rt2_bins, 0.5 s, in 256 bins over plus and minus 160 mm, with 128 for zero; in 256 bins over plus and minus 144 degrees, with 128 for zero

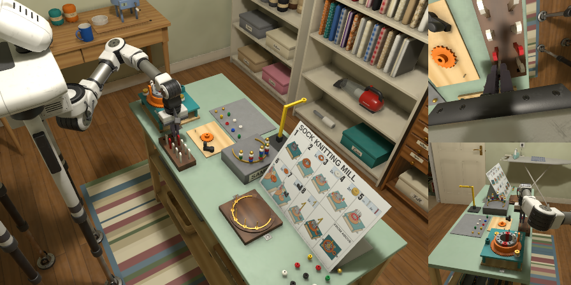R 592 -128 78, 0 0 -100, -100 -1 0, 5. Base. Camera 179 -1167 1083, 36 62 -69, 86 -50 0

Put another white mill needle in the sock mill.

0 148 155 178 128 128 142 254 128 128 128
